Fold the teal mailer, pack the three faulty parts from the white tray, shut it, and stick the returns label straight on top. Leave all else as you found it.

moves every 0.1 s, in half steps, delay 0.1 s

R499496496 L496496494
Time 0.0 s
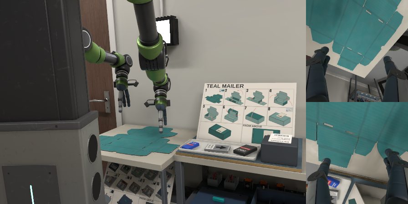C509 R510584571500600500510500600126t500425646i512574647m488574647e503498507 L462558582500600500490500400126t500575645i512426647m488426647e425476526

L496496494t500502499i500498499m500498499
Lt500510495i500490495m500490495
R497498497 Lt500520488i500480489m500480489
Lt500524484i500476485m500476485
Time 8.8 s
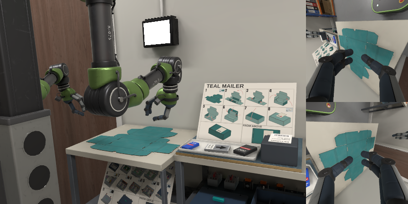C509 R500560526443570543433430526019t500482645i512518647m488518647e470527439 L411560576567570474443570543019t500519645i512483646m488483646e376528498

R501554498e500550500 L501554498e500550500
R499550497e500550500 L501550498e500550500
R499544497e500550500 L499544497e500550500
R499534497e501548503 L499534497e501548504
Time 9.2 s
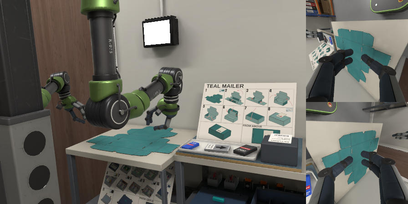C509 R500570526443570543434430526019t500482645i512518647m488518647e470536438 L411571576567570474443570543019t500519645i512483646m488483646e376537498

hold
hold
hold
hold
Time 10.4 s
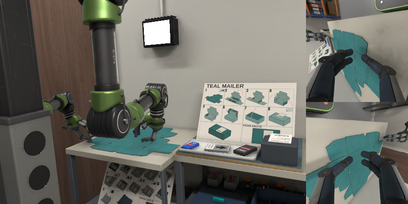C509 R483586537443570543433430526019t500482645i512518647m488518647e470542437 L418594574573561469451578540019t500519645i512483646m488483646e376543498

R437548536
R458542524
R477534511
R491530503
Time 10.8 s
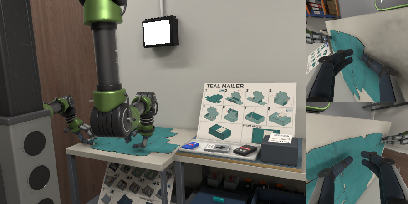C509 R473595543443570543433430526019t500482645i512518647m488518647e472543439 L419598573573561469451578540019t500519645i512483646m488483646e376543498

R496528501
R498518499
R498510499
Rt500495502
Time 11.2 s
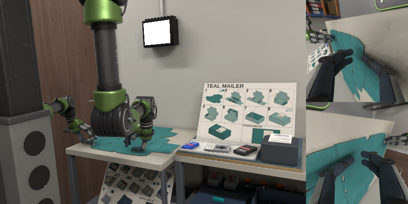C509 R473599544443570544433430526015t500485644i512518647m488518647e472542440 L419598573573561469451578540019t500519645i512483646m488483646e376543498

Rt500494503
Rt500492503
Rt500491503
Rt500490503
Rt500489504 L499498502
Rt500488504
Rt500487504 L499500502
Rt500487504
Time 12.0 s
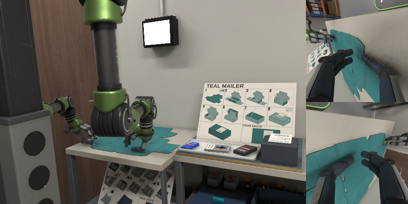C509 R472598544444570544433430526015t500485644i512518647m488518647e472543440 L419597573573561469451578540019t500519645i512483646m488483646e376543498

Rt500486504
hold
Rt500485504
Rt500484504 L503500499
L508500496
Rt500483504 L513502494
L515502494
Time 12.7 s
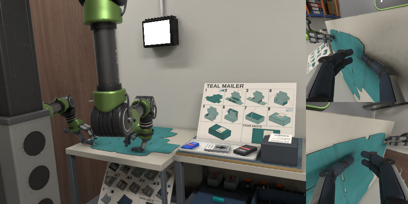C509 R472598544444570544433430526016t500484645i512518647m488518647e472543440 L419598573573561469451578540019t500519645i512483646m488483646e376543498

Rt500482504 L512498496
L508488494
R499510497t500482503 L510478495
R499510497499498502500t500481503 L510470495t500497499
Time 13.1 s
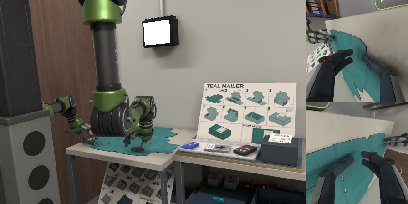C509 R472598544444570544433430526017t500483645i512518647m488518647e472543440 L420597573573562470451577540021t500521646i512483646m488483646e376543498

L515464492502500501500t500496499
L521464488504498508500t500495499
L528464484506498513500t500495499
Rt500481504 L534468480508498515500t500495499
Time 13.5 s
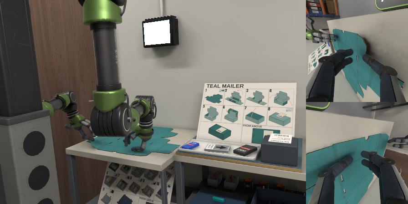C509 R472598544443570543433430526019t500482645i512518647m488518647e472543441 L422591572571564471449576541021t500521646i512483646m488483646e376543496

L540472475507498511500
L542480474503500505500t500498500
L545488473t500500501
L546498471t500503502
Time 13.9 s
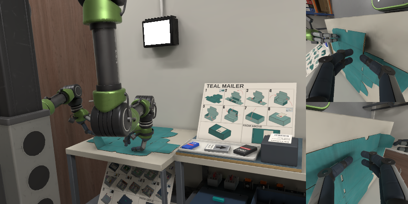C509 R472598544443570543433430525019t500482645i512518647m488518647e472543441 L428586569566570475443569544014t500514643i512483646m488483646e375542494

L548508470t500506503
L548516470t500509503
Rt500481505 L548524470t500512504
Rt500480505 L551532469t500515505
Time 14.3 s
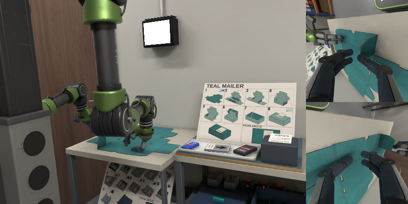C509 R472598544443570543433430525019t500482645i512518647m488518647e472543441 L436585565567570474443570544009t500509642i512483646m488483646e375542493

L548540470t500517505
L544542475t500510502
R504502495 L532544481
R512486489 L521542488t500502501
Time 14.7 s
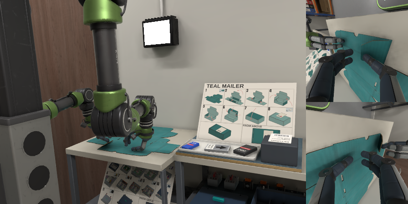C509 R472598544443570543433430525018t500482646i512518647m488518647e472543441 L444591559566570474443570543024t500524647i512483646m488483646e374542492

R532472479t500480503 L511532493t500499500
R558468465 Lt500501501
R577470454t500491500 L504514495
R587478449t500504499 Lt500508503
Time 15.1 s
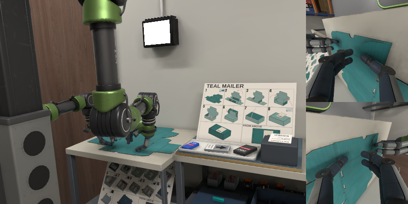C509 R477594541443570543433430526035t500465649i512518647m488518647e472543439 L447597558567570474443570543016t500516644i512483646m488483646e374542492

R589484450t500515497 Lt500510503
R589488448t500516497 Lt500511503
R573490459t500512497 Lt500512503
R542494474 Lt500513503
